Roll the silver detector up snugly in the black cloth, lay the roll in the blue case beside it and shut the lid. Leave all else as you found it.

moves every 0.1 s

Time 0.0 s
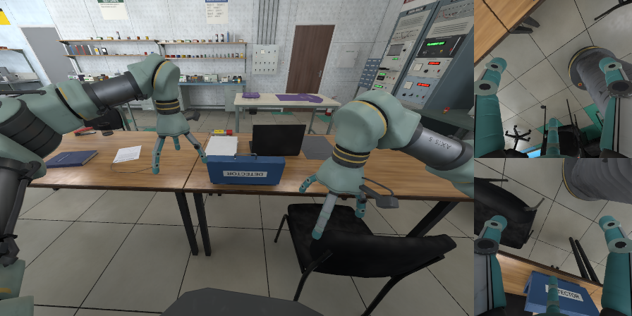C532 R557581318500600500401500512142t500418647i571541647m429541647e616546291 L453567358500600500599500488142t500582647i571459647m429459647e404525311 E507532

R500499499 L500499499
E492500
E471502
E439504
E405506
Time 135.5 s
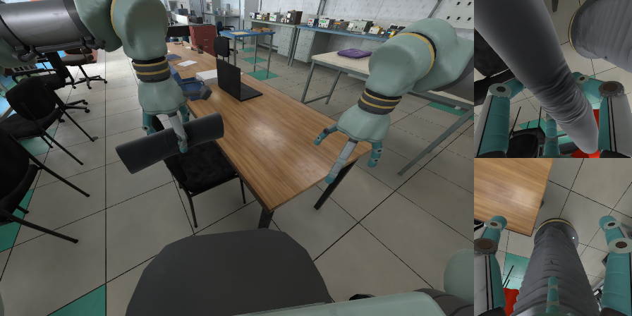C545 R568575324500600500537500407142t500418646i571541647m429541647e627533289 L461563329500600500561500421054t500538648i527480647m473480647e400512295 E494545

B502509496
B502510495
B503510495
B503510495
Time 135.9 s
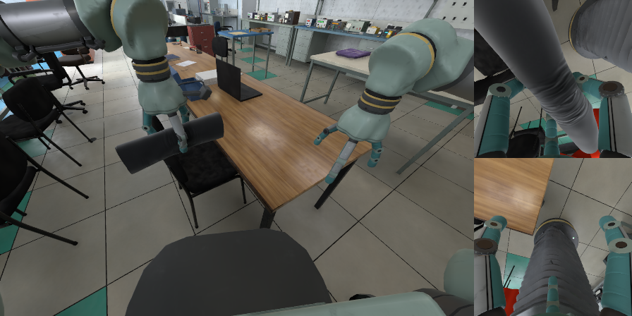C545 R568575324500600500537500407142t500418646i571541647m429541647e627533290 L461563329500600500561500421054t500538648i527480647m473480647e400512295 E494545

B503511495
B502511495
B502510495
B502509496
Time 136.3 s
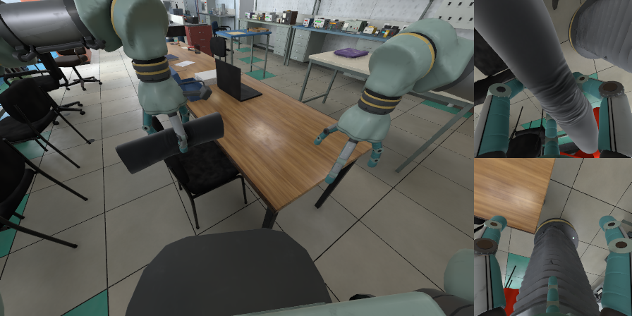C545 R569575324500600500537500407142t500418646i571541647m429541647e628533289 L461563329500600500561500421054t500538648i527480647m473480647e400512295 E494545

B502508496
B502507497
B502506497
B501504498
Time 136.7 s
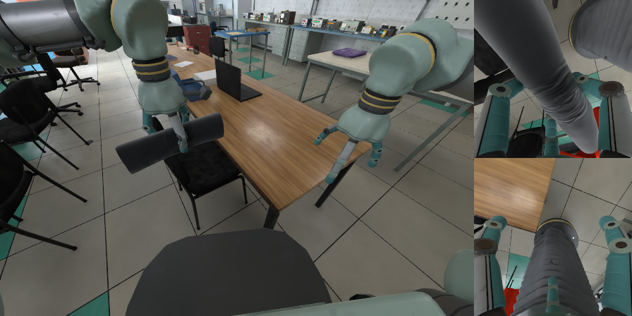C545 R569575324500600500537500407142t500418646i571541647m429541647e627533289 L461563329500600500561500421054t500538648i527480647m473480647e400512295 E494545

B501503498
hold
hold
B500502499
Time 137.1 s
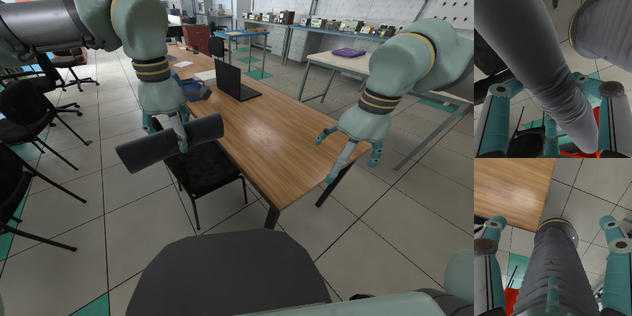C545 R569575324500600500537500407142t500418646i571541647m429541647e628533289 L461563329500600500561500421054t500538648i527480647m473480647e400512295 E494545

B501504498
B501506497
B502507497
B502508497
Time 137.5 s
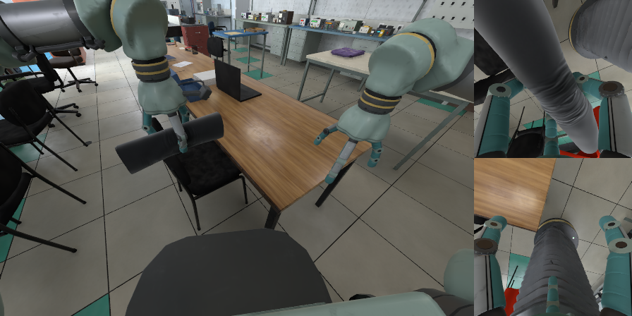C545 R568575324500600500537500407142t500418646i571541647m429541647e627533289 L461563329500600500561500421054t500538648i527480647m473480647e400512295 E494545

B502509496
B502510495
B503510495
B503510495
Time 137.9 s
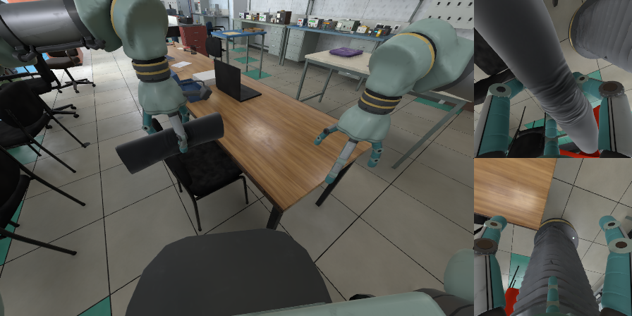C545 R569575324500600500537500407142t500418646i571541647m429541647e627533290 L461563329500600500561500421054t500538648i527480647m473480647e400512295 E494545

B502510495
B502510495
B502510495
B503509496
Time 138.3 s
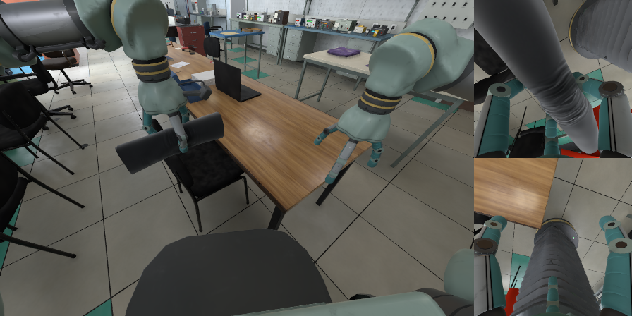C545 R569575324500600500537500407142t500418646i571541647m429541647e627533289 L461563329500600500561500421054t500538648i527480647m473480647e400512295 E494545

B502508496
B502507497
B501505497
B501503498
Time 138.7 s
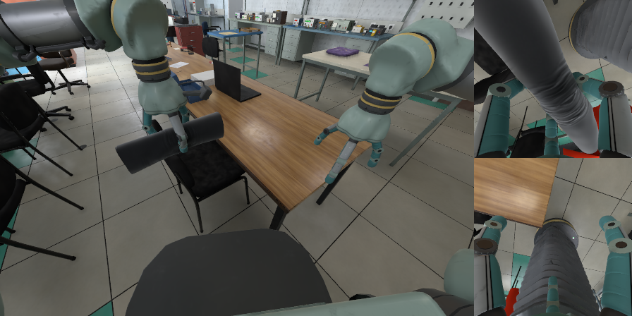C545 R569575324500600500537500407142t500418646i571541647m429541647e627533289 L461563329500600500561500421054t500538648i527480647m473480647e400512295 E494545

hold
B500501500
B500502499
B501504499
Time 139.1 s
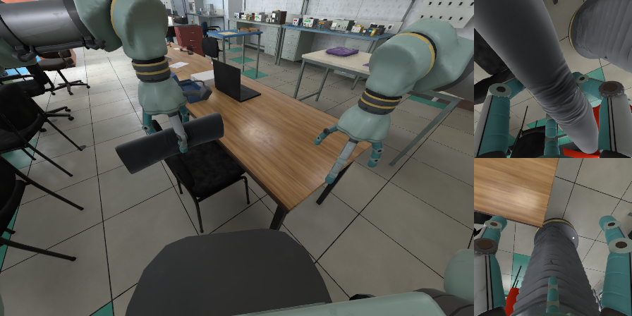C545 R568575324500600500537500407142t500418646i571541647m429541647e627533289 L461563329500600500561500421054t500538648i527480647m473480647e400512295 E494545

B501505498
B502506497
B502507496
B502509496
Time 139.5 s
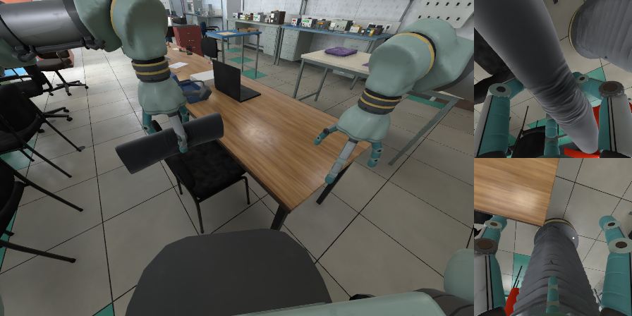C545 R568575324500600500537500407142t500418646i571541647m429541647e627533290 L461563329500600500561500421054t500538648i527480647m473480647e400512295 E494545

B502509496
B503510495
B503510495
B502511495
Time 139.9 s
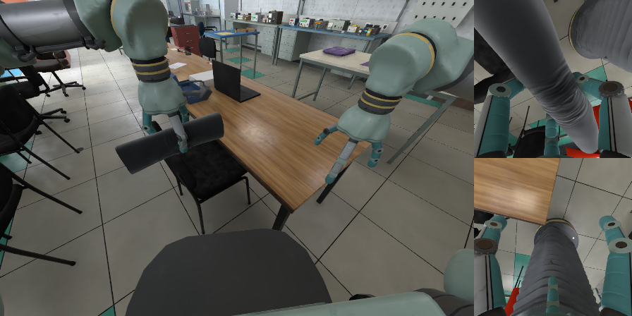C545 R568575324500600500537500407142t500418646i571541647m429541647e627533289 L461563329500600500561500421054t500538648i527480647m473480647e400512295 E494545

B502510495
B503510495
B503509495
B502509496
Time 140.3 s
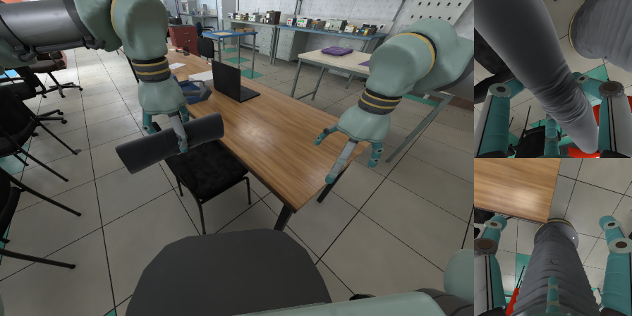C545 R569575324500600500537500407142t500418646i571541647m429541647e627533290 L461563329500600500561500421054t500538648i527480647m473480647e400512295 E494545

B501507496
B501506497
B501504498
B501503499
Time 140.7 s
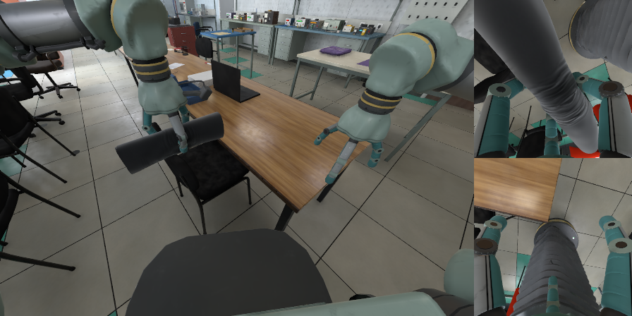C545 R569575324500600500537500407142t500418646i571541647m429541647e628533289 L461563329500600500561500421054t500538648i527480647m473480647e400512295 E494545

hold
hold
B501502499
B501504498
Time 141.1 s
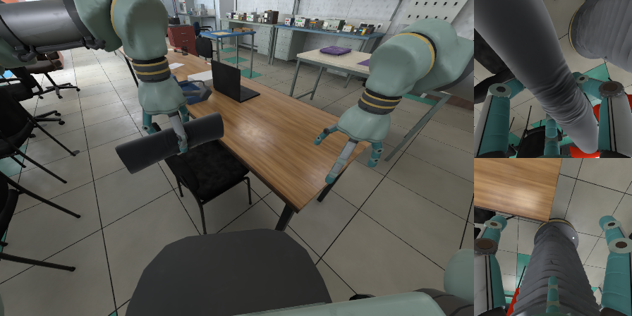C545 R569575324500600500537500407142t500418646i571541647m429541647e627533289 L461563329500600500561500421054t500538648i527480647m473480647e400512295 E494545

B501506497
B501507497
B502508496
B503509496
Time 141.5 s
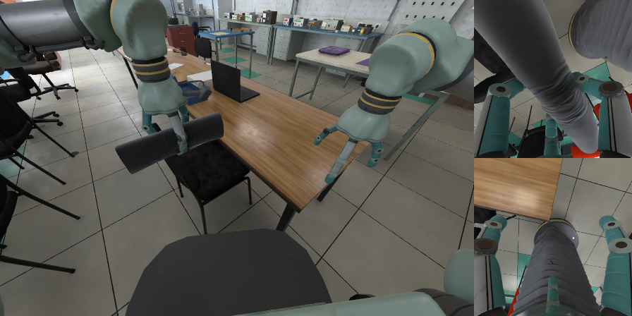C545 R568575324500600500537500407142t500418646i571541647m429541647e627533289 L461563329500600500561500421054t500538648i527480647m473480647e400512295 E494545

B503510495
B502511495
B502511495
B503510495
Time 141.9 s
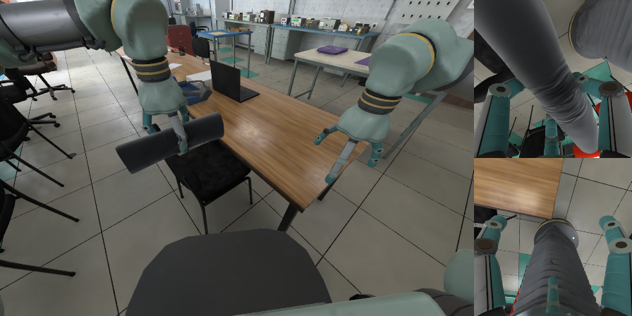C545 R568575324500600500537500407142t500418646i571541647m429541647e627533289 L461563329500600500561500421054t500538648i527480647m473480647e400512295 E494545

B503510495
B502510495
B502509496
B502507496
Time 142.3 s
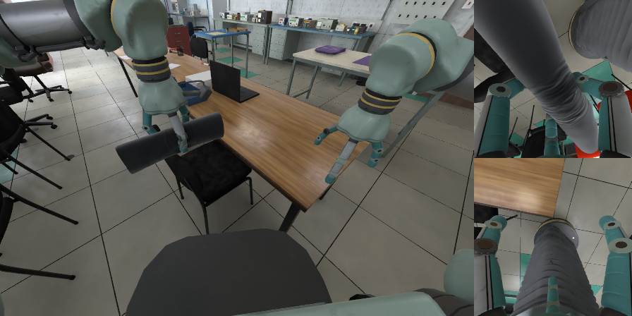C545 R569575324500600500537500407142t500418646i571541647m429541647e627533289 L461563329500600500561500421054t500538648i527480647m473480647e400512295 E494545

B502506497
B501505497
B501504498
hold
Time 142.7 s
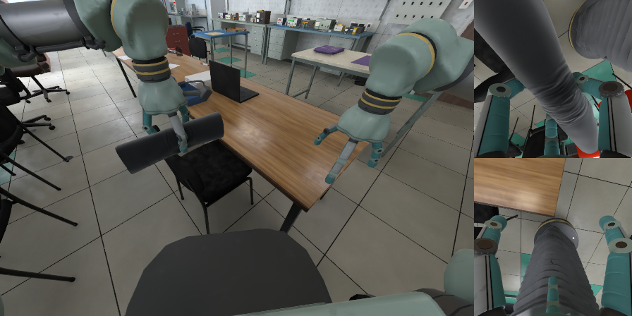C545 R569575324500600500537500407142t500418646i571541647m429541647e628533289 L461563329500600500561500421054t500538648i527480647m473480647e400512295 E494545

hold
B500501500
B501503499
B501505498
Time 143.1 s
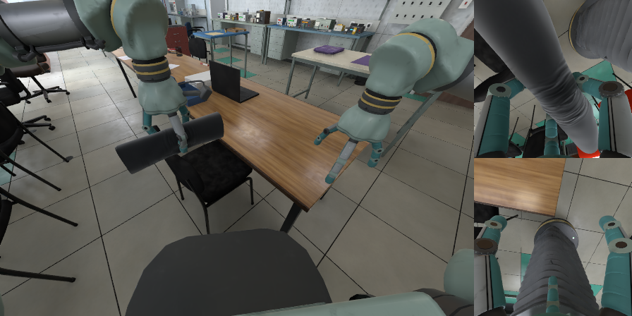C545 R568575324500600500537500407142t500418646i571541647m429541647e627533289 L461563329500600500561500421054t500538648i527480647m473480647e400512295 E494545

B502507497
B502508496
B502509495
B502509495
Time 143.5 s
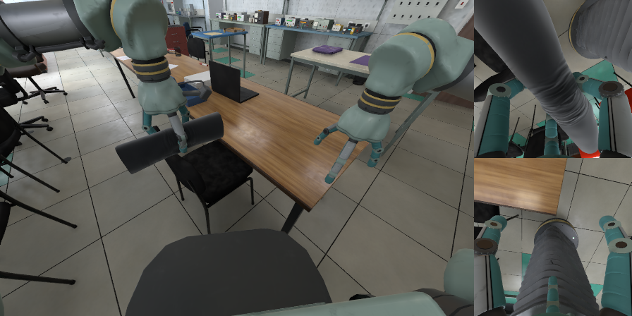C545 R568575324500600500537500407142t500418646i571541647m429541647e627533289 L461563329500600500561500421054t500538648i527480647m473480647e400512295 E494545

B502510495
B503510495
B503511495
B503510495
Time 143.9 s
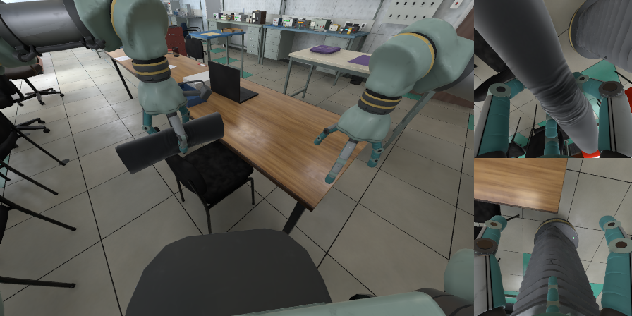C545 R569575324500600500537500407142t500418646i571541647m429541647e627533289 L461563329500600500561500421054t500538648i527480647m473480647e400512295 E494545

B502510495
B502509496
B502509496
B502507497
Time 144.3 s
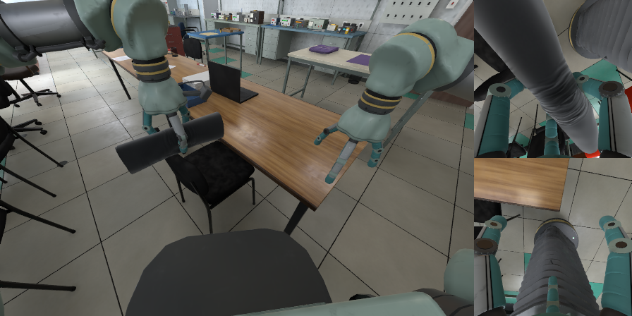C545 R569575324500600500537500407142t500418646i571541647m429541647e627533289 L461563329500600500561500421054t500538648i527480647m473480647e400512295 E494545

B501506497
B501504498
hold
B501501499
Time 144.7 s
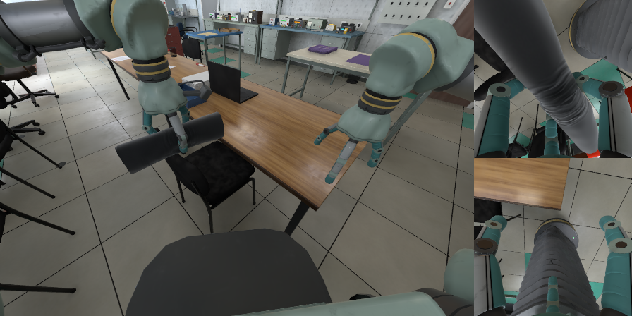C545 R569575324500600500537500407142t500418646i571541647m429541647e628533289 L461563329500600500561500421054t500538648i527480647m473480647e401512295 E494545

B500501499
B500503499
B501504499
B502506498
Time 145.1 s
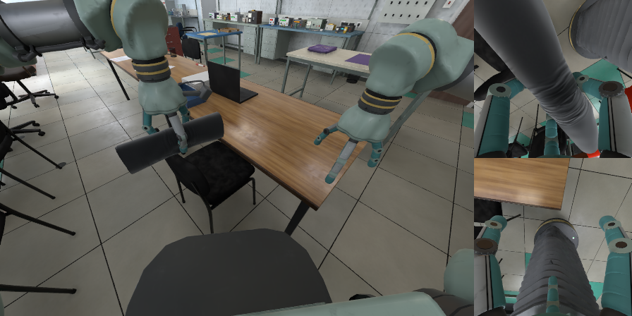C545 R568575324500600500537500407142t500418646i571541647m429541647e627533289 L461563329500600500561500421054t500538648i527480647m473480647e400512295 E494545

B502507496
B502508496
B502509496
B502510495
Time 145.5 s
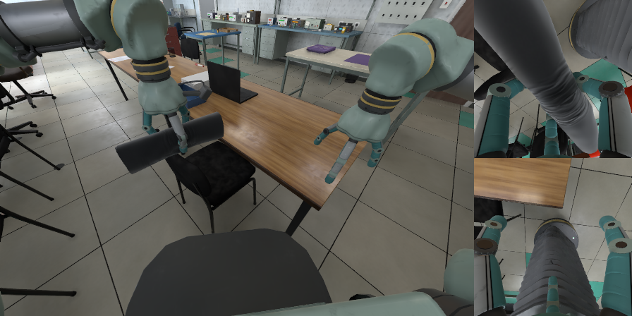C545 R568575324500600500537500407142t500418646i571541647m429541647e627533289 L461563329500600500561500421054t500538648i527480647m473480647e400512295 E494545

B502510494
B503510495
B503510496
B503510495
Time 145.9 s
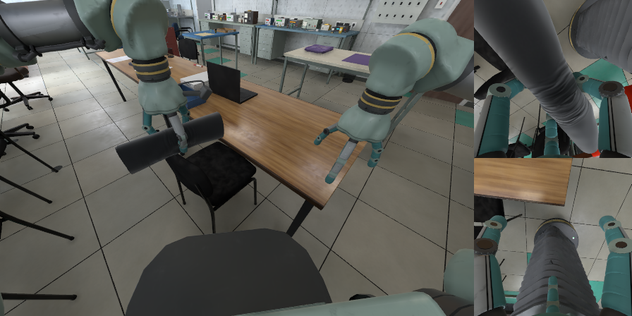C545 R569575324500600500537500407142t500418646i571541647m429541647e627533290 L461563329500600500561500421054t500538648i527480647m473480647e400512295 E494545

B502510495
B502509495
B502508496
B502507497
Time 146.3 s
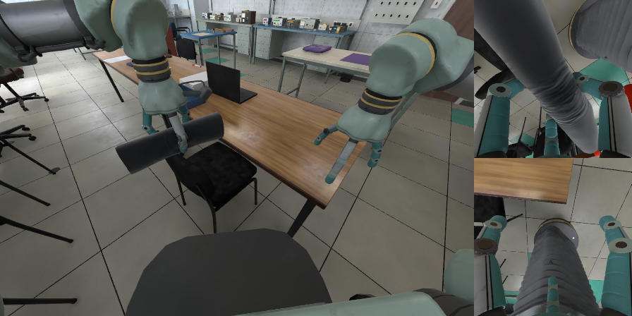C545 R569575324500600500537500407142t500418646i571541647m429541647e627533289 L461563329500600500561500421054t500538648i527480647m473480647e400512295 E494545

B501505498
B501503498
hold
B500501500
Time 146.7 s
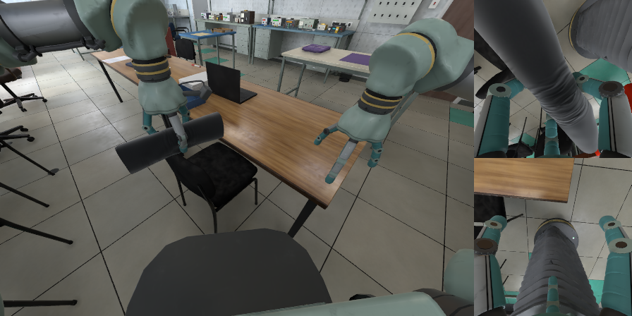C545 R569575324500600500537500407142t500418646i571541647m429541647e628533289 L461563329500600500561500421054t500538648i527480647m473480647e401512295 E494545

B500502500
B501503499
B501505497
B501506497
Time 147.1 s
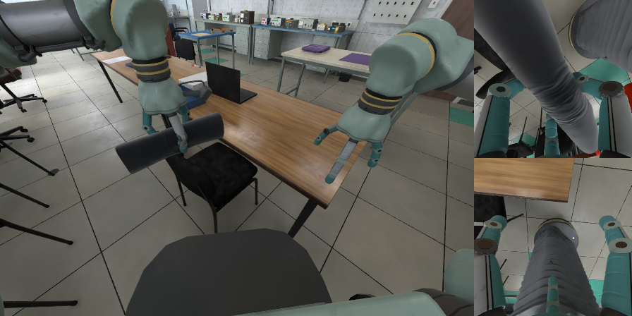C545 R568575324500600500537500407142t500418646i571541647m429541647e627533290 L461563329500600500561500421054t500538648i527480647m473480647e400512295 E494545

B502508496
B502509496
B502510495
B503510495
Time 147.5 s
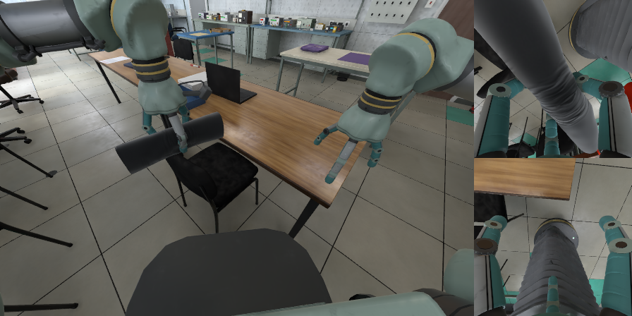C545 R568575324500600500537500407142t500418646i571541647m429541647e627533289 L461563329500600500561500421054t500538648i527480647m473480647e400512295 E494545

B503510495
B503510495
B502510495
B502510495
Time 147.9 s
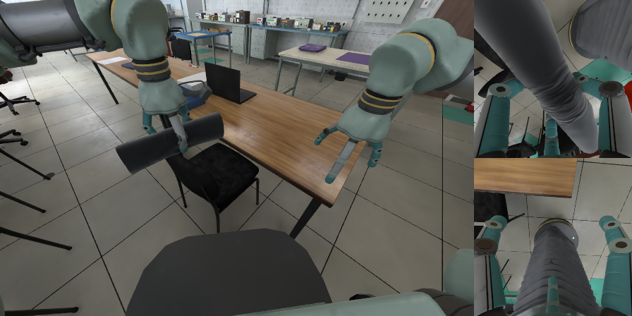C545 R569575324500600500537500407142t500418646i571541647m429541647e627533289 L461563329500600500561500421054t500538648i527480647m473480647e400512295 E494545

B502510496
B502509496
B502507497
B502505497
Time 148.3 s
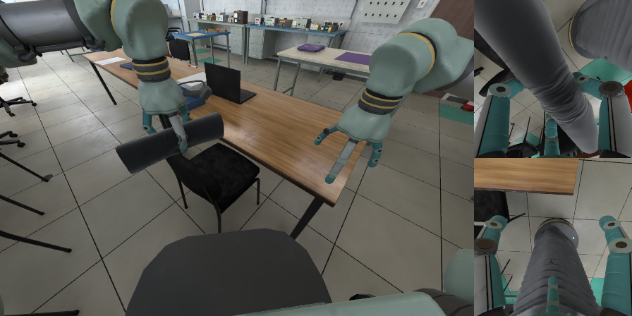C545 R569575324500600500537500407142t500418646i571541647m429541647e628533289 L461563329500600500561500421054t500538648i527480647m473480647e401512295 E494545

B501504498
B501503498
hold
hold
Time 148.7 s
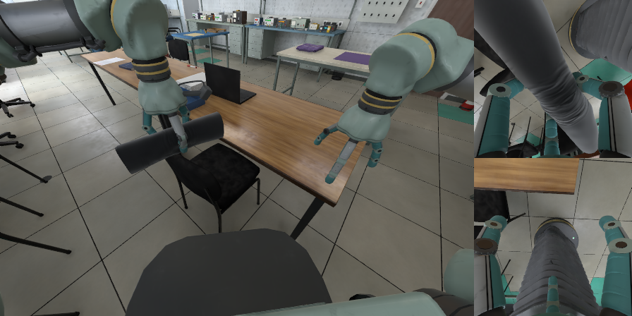C545 R569575324500600500537500407142t500418646i571541647m429541647e627533289 L461563329500600500561500421054t500538648i527480647m473480647e400512295 E494545

B500502499
B501504498
B501506497
B502507497
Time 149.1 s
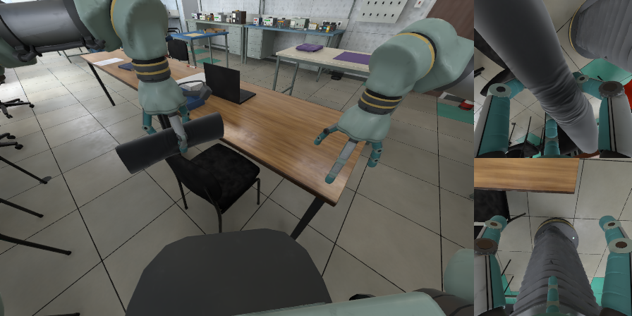C545 R568575324500600500537500407142t500418646i571541647m429541647e627533289 L461562329500600500561500421054t500538648i527480647m473480647e400512295 E494545

B502508497
B502509496
B502510495
B503510495
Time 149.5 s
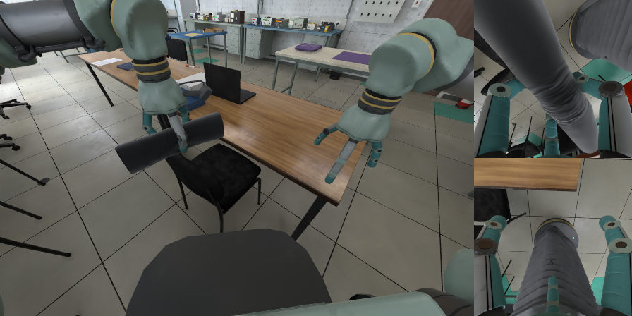C545 R568575324500600500537500407142t500418646i571541647m429541647e627533289 L461563329500600500561500421054t500538648i527480647m473480647e400512295 E494545

B503510495
B503511495
B502511495
B502510495
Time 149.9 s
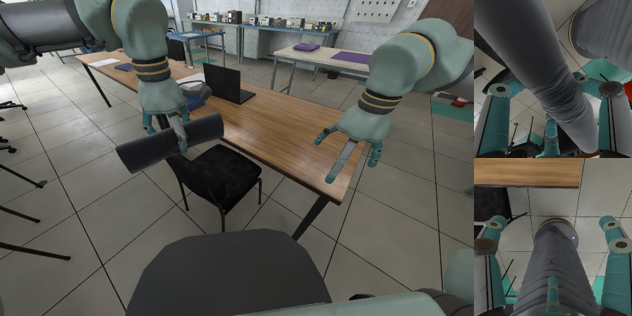C545 R569575324500600500537500407142t500418646i571541647m429541647e627533289 L461563329500600500561500421054t500538648i527480647m473480647e400512295 E494545

B502508496
B502508496
B502507497
B501505497
